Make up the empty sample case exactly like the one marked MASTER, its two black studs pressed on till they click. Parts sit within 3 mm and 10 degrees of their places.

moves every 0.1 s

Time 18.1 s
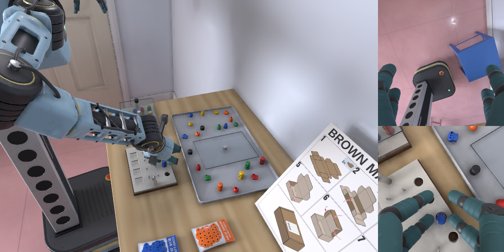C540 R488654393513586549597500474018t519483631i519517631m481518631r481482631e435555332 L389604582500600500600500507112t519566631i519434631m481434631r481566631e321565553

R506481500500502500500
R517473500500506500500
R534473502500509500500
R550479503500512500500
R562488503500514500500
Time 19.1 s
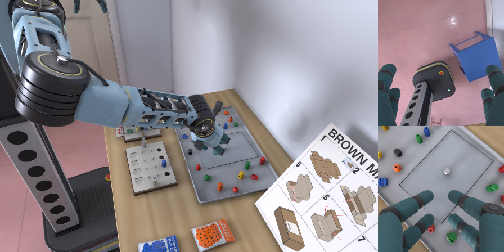C540 R527643395526587543584501446018t519483632i519517631m481518631r481483631e454559339 L389604582500600500600500507112t519566631i519434631m481434631r481566631e321565553

R571500503499516499500
R571500503499517499500e544508534
R569501503499516499500
R565502502499515498500
R554505502499513498500
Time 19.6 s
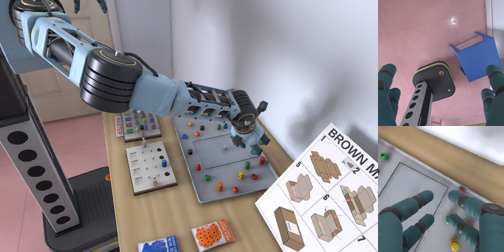C540 R556644396534587536570502429018t519483632i519517631m481518631r481483631e472563353 L389604582500600500600500507112t519566631i519434631m481434631r481566631e321565553

R541511501499511498500
R526512501
R513509500499504499500
R505504499
hold
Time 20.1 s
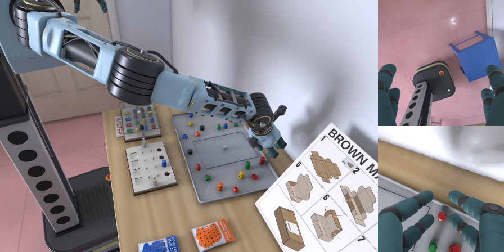C540 R568647396538587532563501422018t519483632i519517631m481518631r481483631e479567363 L389604582500600500600500507112t519566631i519434631m481434631r481566631e321565553

hold
hold
R500509499500500499500t500498500i500502500m500501500r500498500
R500517499
R500521499500501499500
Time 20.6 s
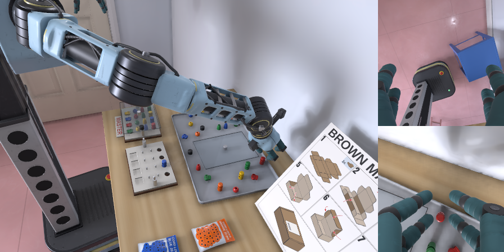C540 R568651396539587531563500422021t519481632i519519631m481519631r481481631e480568364 L389604582500600500600500507112t519566631i519434631m481434631r481566631e321565553

R499519500
R499513500
R499506500
hold
hold
hold
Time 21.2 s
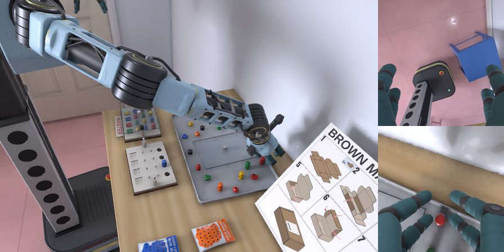C540 R568655396539587531562500422022t519481632i519519631m481519631r481481631e480571366 L389604582500600500600500507112t519566631i519434631m481434631r481566631e321565553

Rt500506500i500494500m500494500r500506500
hold
Rt500506500m500494500r500506500
Rt500506500i500494500m500494500r500506500
Rt500506500i500494500m500499500r500501500
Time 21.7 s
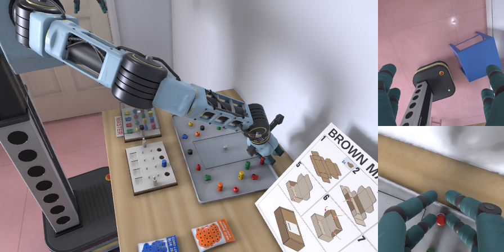C540 R568655396539587531562500422009t519488632i519513631m481514632r481486632e480571366 L389604582500600500600500507112t519566631i519434631m481434631r481566631e321565553

Rt500506499i500494499
Rt500506500i500494500r500501499
Rt500502499i500498499m500496498r500504498
R499496500t500503498i500495498m500491497r500509497
R499489500t500502498i500496497m500492497r500508497
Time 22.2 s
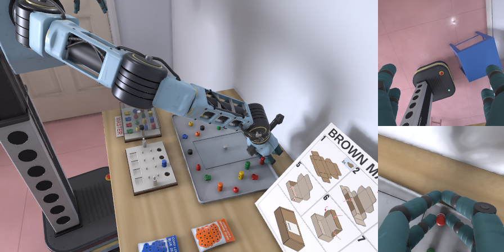C540 R568655396539587531562500422000t519494631i519507631m481513631r481487631e480571366 L389604582500600500600500507112t519566631i519434631m481434631r481566631e321565553

R495479499500497500500i500496498m500493498r500507498
R489468498500492500500
R475465496500487500500
R458471493500482500500
R444481491500479500500
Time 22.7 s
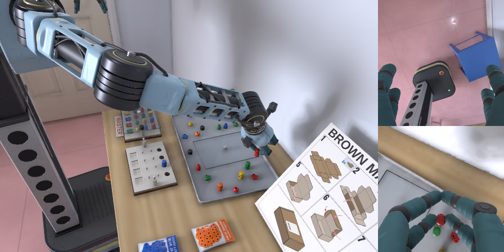C540 R561644395536587535571499430000t519494630i519507630m481513632r481487632e475565356 L389604582500600500600500507112t519566631i519434631m481434631r481566631e321565553

R437489490501478500500
R434495490501477501500
R433498490501477501500
R433499489501477501500
R433499489501477501500
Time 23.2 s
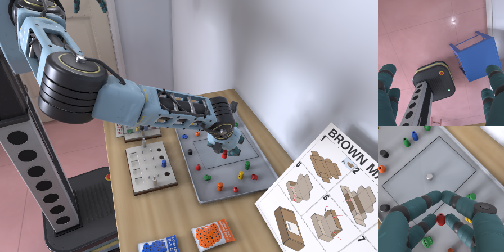C540 R532642391522586545591498458000t519494630i519507630m481513632r481487632e458560341 L389604582500600500600500507112t519566631i519434631m481434631r481566631e321565553

R433499489500477501500e461491480 Le501500500
R433500489500477501500
R433501490501477501500
R433503489501477501500
R437506490501479501500
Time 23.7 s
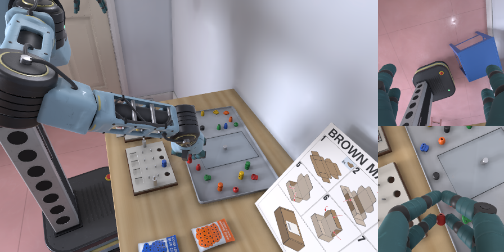C540 R504642386507587549599498489000t519494630i519507630m481513632r481487632e442555334 L389604582500600500600500507112t519566631i519434631m481434631r481566631e321565553

R443511491500480501500
R456517492500483501500
R471523495500486501500
R484521497500490501500
R493514498
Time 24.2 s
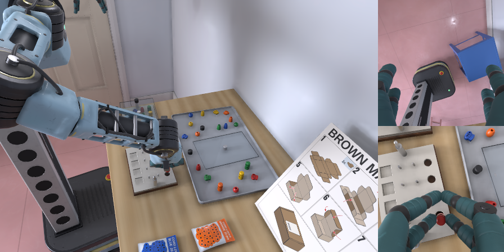C540 R490649384497587550600499508000t519494630i519507630m481513632r481487632e436554332 L389604582500600500600500507112t519566631i519434631m481434631r481566631e321565553

hold
hold
hold
hold
R500503501500500501500
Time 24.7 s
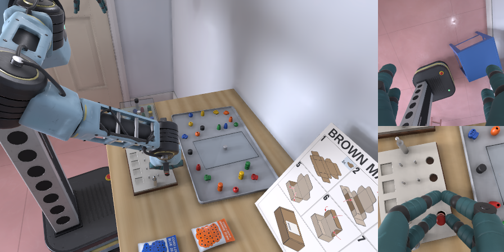C540 R489650384495587550599499511000t519494630i519507630m481513632r481487632e437555333 L389604582500600500600500507112t519566631i519434631m481434631r481566631e321565553

R500506501500501501500
R500507501
R499507501
R499507500
R499507500
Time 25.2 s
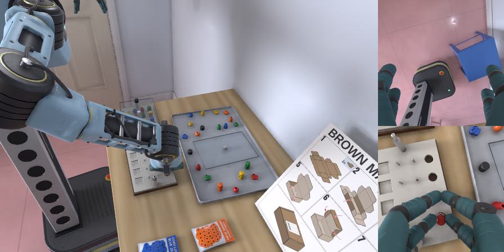C540 R489653384495587550600500510000t519494630i519507630m481513632r481487632e439555333 L389604582500600500600500507112t519566631i519434631m481434631r481566631e321565553

hold
hold
hold
hold
Ri500497499
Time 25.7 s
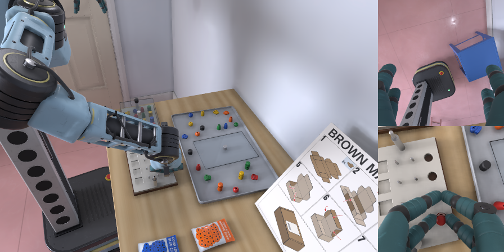C540 R489654384495587550600500510000t519494630i519507630m481513632r481487632e440556333 L389604582500600500600500507112t519566631i519434631m481434631r481566631e321565553

Rt500499500i500500499m500496498r500504498
Rt500493500i500506500m500501499r500499499
Rt500489501i500510501m500504500r500496500
Rm500504500r500496500
Rm500504500
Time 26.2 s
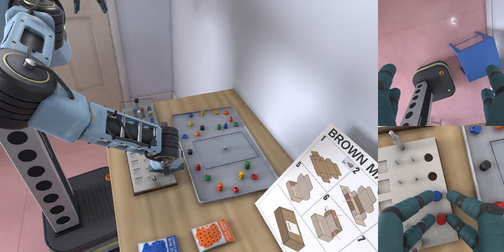C540 R489654384495587550600500510016t519484631i519516631m481516631r481483631e440556333 L389604582500600500600500507112t519566631i519434631m481434631r481566631e321565553

Rt500498500i500503500m500502500
hold
R500499500
R500493500
R501486500
R508477499500501500500
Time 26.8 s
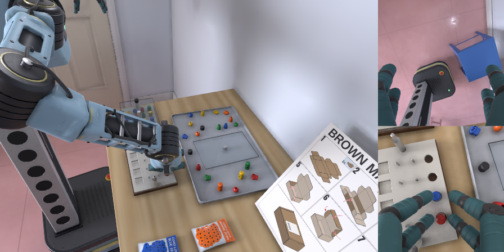C540 R489652385495587550600500510019t519483631i519518631m481518631r481482631e439555333 L389604582500600500600500507112t519566631i519434631m481434631r481566631e321565553

R518471499500502500500
R533475499500503500500
R547482499500504501500
R557490498500505500500
R562495498500505500500
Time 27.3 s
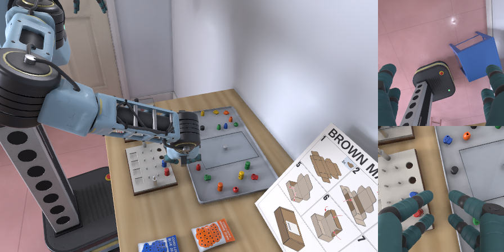C540 R503644384496587550600501505019t519483631i519518631m481518631r481482631e444556335 L389604582500600500600500507112t519566631i519434631m481434631r481566631e321565553

R563498498500506499500
R562499499500506499500
R561500499500506499500
R560501499500505499500
R556503498500505499500
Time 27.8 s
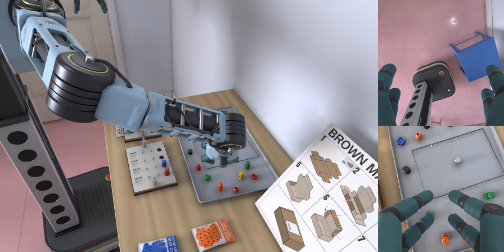C540 R530643383500586551600501498019t519483631i519518631m481518631r481482631e463561344 L389604582500600500600500507112t519566631i519434631m481434631r481566631e321565553

R550505498499504499500e538512536
R538509499499504499500e531511533
R527512499
R514510499
R506507499
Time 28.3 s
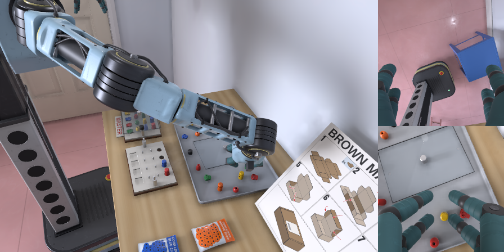C540 R545647383502586551600501494019t519483631i519518631m481518631r481482631e475566357 L389604582500600500600500507112t519566631i519434631m481434631r481566631e321565553

R501503499499501499500
hold
hold
hold
R500508499t500498500i500501500m500501500r500499500
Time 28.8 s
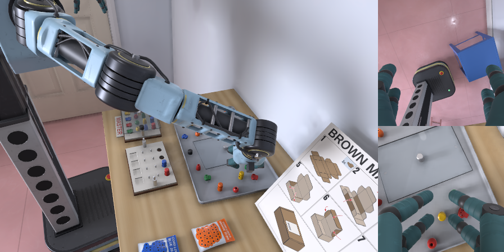C540 R546648383503587550600501493019t519483631i519518631m481518631r481482631e475566358 L389604582500600500600500507112t519566631i519434631m481434631r481566631e321565553

R500516499500501499500
R500520500
R500519500i500501500r500499500
R499512500
R499506500
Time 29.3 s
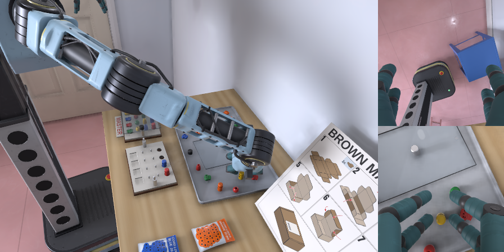C540 R546655382504586550600500492022t519481631i519519631m481519631r481481631e477571361 L389604582500600500600500507112t519566631i519434631m481434631r481566631e321565553

hold
hold
hold
Rt500506500i500495500m500494500r500506500
hold
Rt500506500i500495500m500494500r500506500
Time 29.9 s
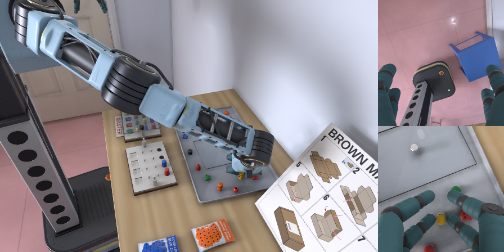C540 R546655382504587550600500492014t519486631i519515631m481514631r481485632e477571361 L389604582500600500600500507112t519566631i519434631m481434631r481566631e321565553

Rt500506500i500495500m500494500r500506500
Rt500506500i500495500m500499500r500501500
Rt500506500i500495500m500499499r500501499
Rt500506500i500495500
Ri500495500
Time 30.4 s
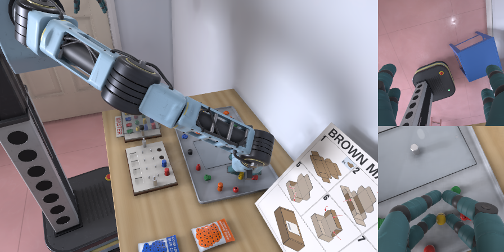C540 R546655382504587550600500492000t519494632i519509631m481514632r481486632e477571361 L389604582500600500600500507112t519566631i519434631m481434631r481566631e321565553

R499496499i500495500
R499489499t500503498i500496498m500494498r500506498
R496479500i500495497m500493498r500507498
R491469502500502500500i500496497
R478466506500503500500
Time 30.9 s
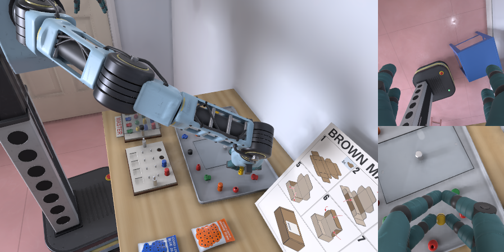C540 R545648383505587549600500491000t519495631i519508631m481513631r481487631e475567357 L389604582500600500600500507112t519566631i519434631m481434631r481566631e321565553

R462471511500504500500t500503499
R449480515501504500500
R441488518501504500500
R438494519501504501500
R438497520501504501500
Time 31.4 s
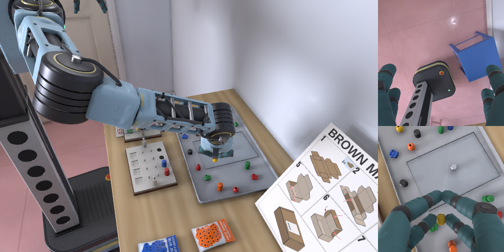C540 R524642389509587549599499484000t519495631i519508631m481513631r481487631e457559340 L389604582500600500600500507112t519566631i519434631m481434631r481566631e321565553

R438498519501505501500
R437499519501505501500e459491482
R437500519501505501500e460492485
R437502519501504501500
R441506518501504501500
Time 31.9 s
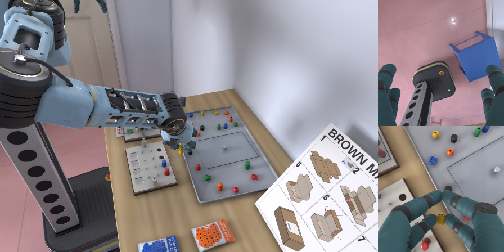C540 R498642397512587548597499477000t519495631i519508631m481513631r481487631e440555333 L389604582500600500600500507112t519566631i519434631m481434631r481566631e321565553

R448511516501504501500t500502499
R460517512
R475522508501502500500
R486520504i500497499
R494513501
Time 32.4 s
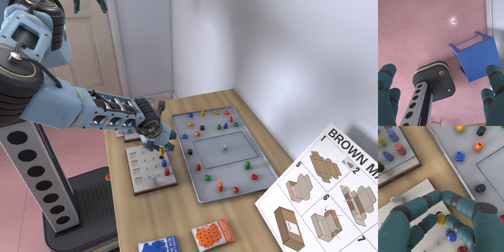C540 R485649401514586548596499473000t519495631i519508631m481513631r481487631e436553332 L389604582500600500600500507112t519566631i519434631m481434631r481566631e321565553

hold
hold
hold
hold
R500503500500501501500
R500506500
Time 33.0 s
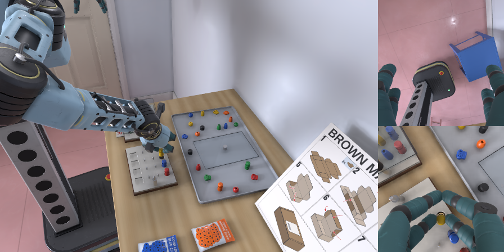C540 R485650401514587548596500473000t519495631i519508631m481513631r481487631e437553333 L389604582500600500600500507112t519566631i519434631m481434631r481566631e321565553

R500508500
R500508499
R500507499
R500506499
R500504500
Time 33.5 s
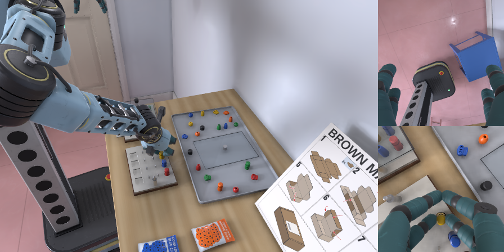C540 R485654401513587548596500473000t519495631i519508631m481513631r481487631e440554333 L389604582500600500600500507112t519566631i519434631m481434631r481566631e321565553

hold
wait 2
Ri500497498
Rt500498499i500500499m500497498r500503498
Rt500491500i500506500m500501499r500499499
Rt500488501i500509501m500504500r500496500
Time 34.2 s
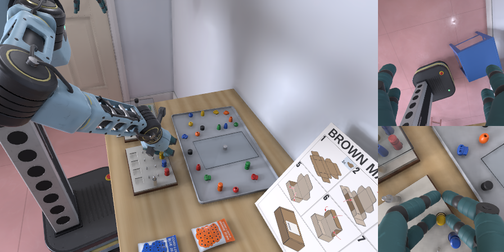C540 R485654401513587548596500473005t519490631i519511630m481514631r481486631e440554333 L389604582500600500600500507112t519566631i519434631m481434631r481566631e321565553

Rt500489501i500509501m500504500r500496500
Rt500494500m500504500
Rt500498500i500502500m500502500
hold
R499499500
R499493500
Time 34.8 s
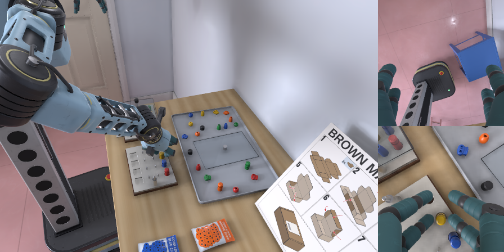C540 R485654401513587548596500473020t519482631i519518631m481518631r481482631e440554333 L389604582500600500600500507112t519566631i519434631m481434631r481566631e321565553

R501486499500501500500
R509477498500505500500
R521472497500511500500
R537475495500517500500
R550483493500520500500
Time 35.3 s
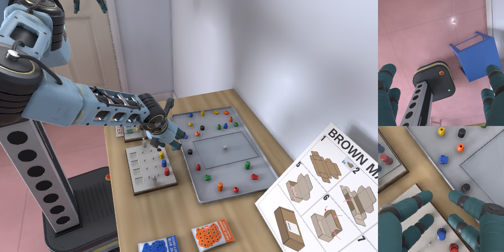C540 R493645400519587546592500460020t519482631i519517631m481518631r481482631e437552333 L389604582500600500600500507112t519566631i519434631m481434631r481566631e321565553

R559491491500522500500
R563495491500523500500
R563498491500524499500
R563499490500524499500
R563499490500524499500
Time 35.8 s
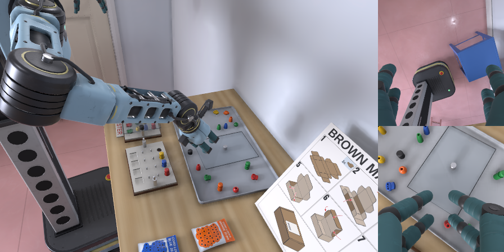C540 R520643396533587537574501433020t519482631i519517631m481518631r481482631e448556336 L389604582500600500600500507112t519566631i519434631m481434631r481566631e321565553

R563499490500524499500
R563499490500524499500
R562500490499524499500
R559502490499522499500
R553504491499520499500
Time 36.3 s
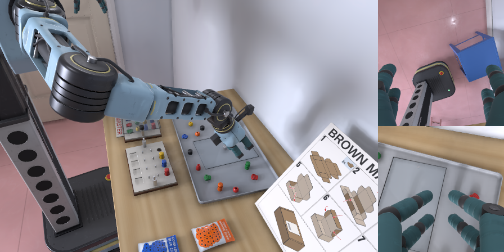C540 R543644392542587526551501414019t519482631i519517631m481518631r481482631e461561343 L389604582500600500600500507112t519566631i519434631m481434631r481566631e321565553

R541509493499517499500e528507523
R529512495499513498500
R516510496499509498500
hold
R502502498
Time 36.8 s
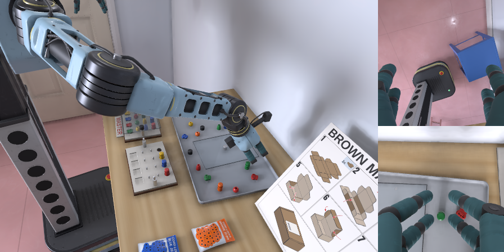C540 R555647390546587517534500406019t519482631i519517631m481518631r481482631e469563350 L389604582500600500600500507112t519566631i519434631m481434631r481566631e321565553

hold
R500500500500500500500
hold
hold
hold
R498508500500499500500t500499500i500502500m500501500r500499500
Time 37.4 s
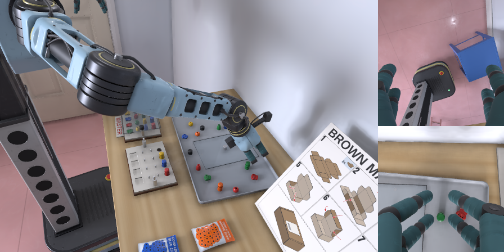C540 R556648390547587517534500406019t519482631i519517631m481518631r481482631e470563351 L389604582500600500600500507112t519566631i519434631m481434631r481566631e321565553

R498516500
R499520500500499499500
R499518500m500501500
R499512500
hold
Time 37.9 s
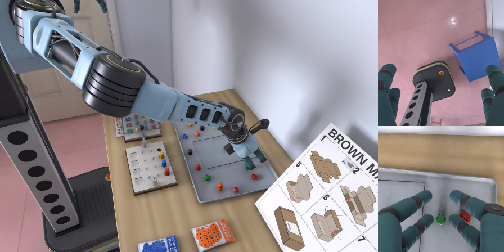C540 R556654390547587518535500406022t519481631i519519631m481519631r481481631e471566353 L389604582500600500600500507112t519566631i519434631m481434631r481566631e321565553

hold
hold
hold
Rt500506500i500495500m500495500r500505500
hold
Rt500506500i500495500m500495500r500505500
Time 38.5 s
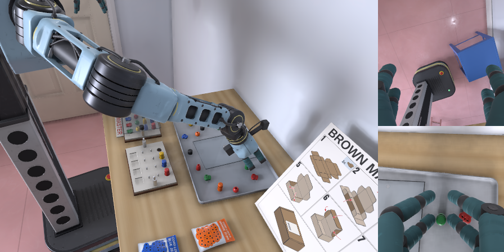C540 R556655390547586518535500406014t519486631i519516631m481515631r481485631e471566353 L389604582500600500600500507112t519566631i519434631m481434631r481566631e321565553

Rt500506500i500494500m500495500r500505500
Rt500506500i500495500m500495500r500505500
Rt500506500i500495500m500499500r500501500
Rt500506500i500494500
Ri500495500m500500499r500500499
